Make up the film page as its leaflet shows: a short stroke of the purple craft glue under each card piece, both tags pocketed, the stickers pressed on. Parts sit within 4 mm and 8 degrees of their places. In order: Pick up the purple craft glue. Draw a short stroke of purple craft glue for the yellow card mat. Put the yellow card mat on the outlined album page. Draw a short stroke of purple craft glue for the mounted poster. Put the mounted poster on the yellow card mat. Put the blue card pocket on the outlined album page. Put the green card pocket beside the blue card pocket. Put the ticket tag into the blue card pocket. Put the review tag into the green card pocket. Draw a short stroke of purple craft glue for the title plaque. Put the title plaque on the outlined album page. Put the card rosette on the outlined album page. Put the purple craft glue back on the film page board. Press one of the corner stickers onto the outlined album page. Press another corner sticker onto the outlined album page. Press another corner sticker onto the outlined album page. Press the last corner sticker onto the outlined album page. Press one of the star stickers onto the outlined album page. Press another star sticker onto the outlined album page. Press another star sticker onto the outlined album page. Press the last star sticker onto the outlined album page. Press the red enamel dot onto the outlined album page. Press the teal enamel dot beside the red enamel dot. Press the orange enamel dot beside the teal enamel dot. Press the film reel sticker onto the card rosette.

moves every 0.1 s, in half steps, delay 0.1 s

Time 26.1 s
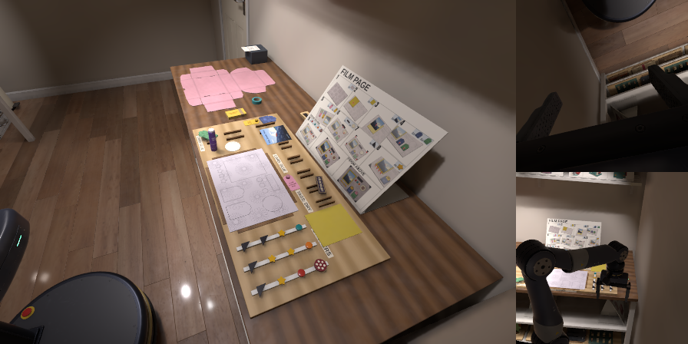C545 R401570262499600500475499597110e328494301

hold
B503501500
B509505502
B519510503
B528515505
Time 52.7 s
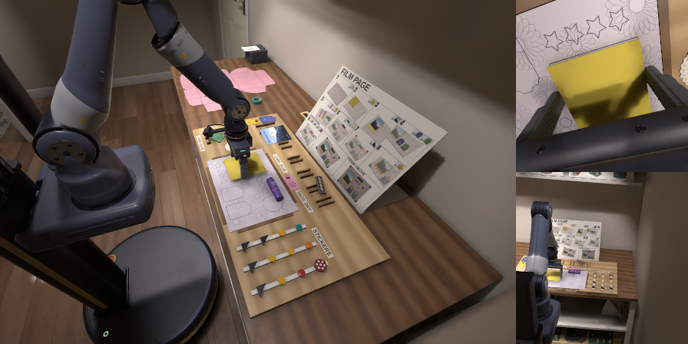C545 R490643397499600500465500594103e450512382

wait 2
R501500498
hold
R499500497500500500510
hold
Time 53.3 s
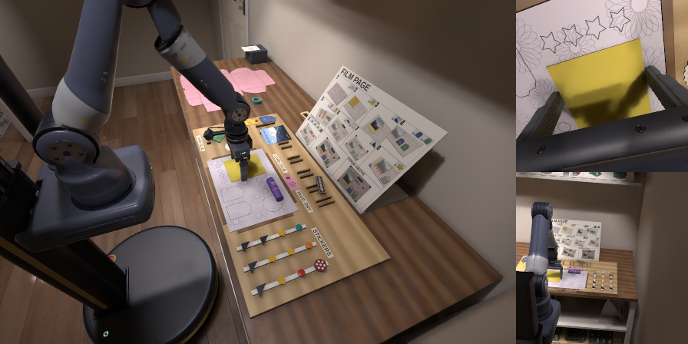C545 R490644397499600500465500594103e451513382

hold
R500500500
R500498500
R500490500
R498484499
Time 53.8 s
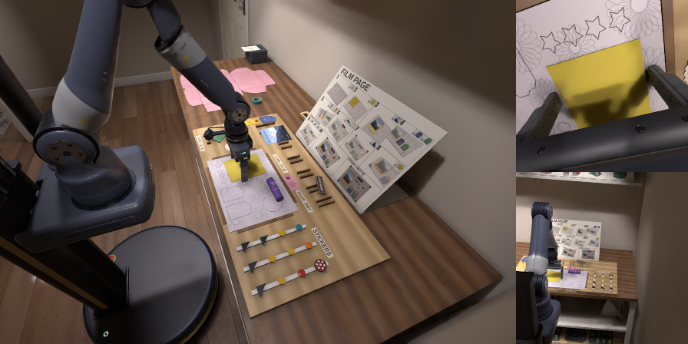C545 R490644397499600500465500594110e450512382

R498488499
hold
hold
R517500506500500500470
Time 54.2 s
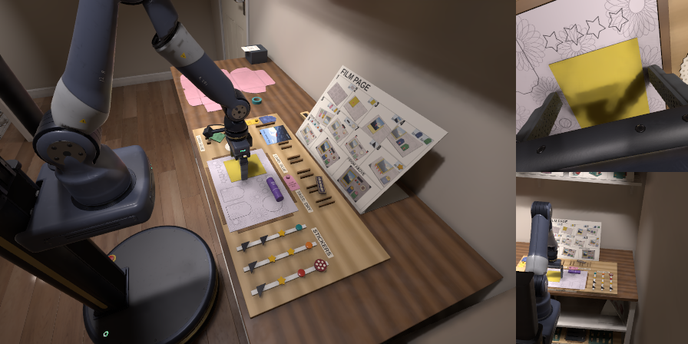C545 R490642397499600500465500594110e449512382

R532502513
R526506510
R508508502
R501508498
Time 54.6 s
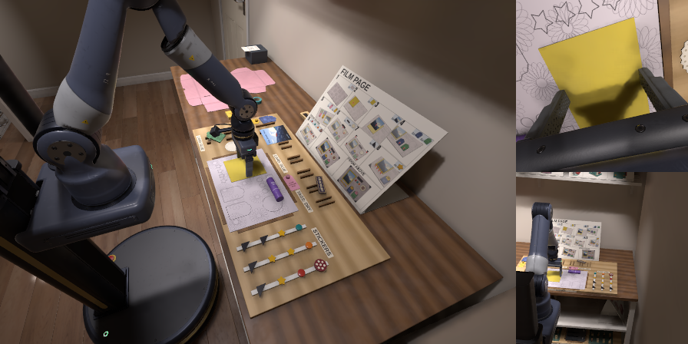C545 R495644399499600500465500594080e452514383

R498506499
R498504499
hold
R498494499
R498486499
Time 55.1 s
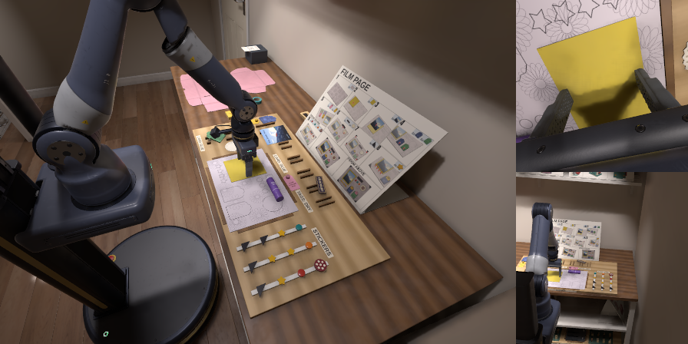C545 R495644399499600500465500594080e452514383

R498486499
hold
hold
hold
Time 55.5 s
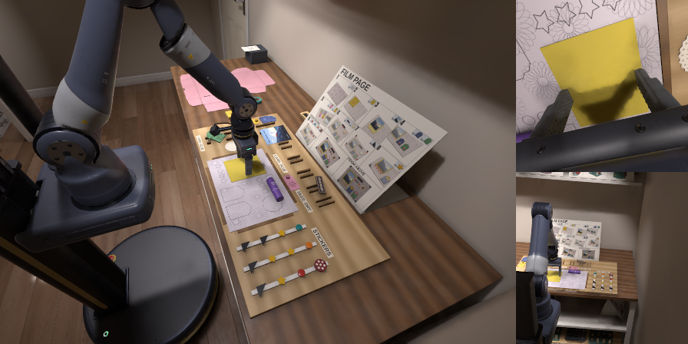C545 R495642399499600500465500594080e451513382

R505474494504510502460
R513452486509524504500
R525458470515550509500
R537478458523572517500
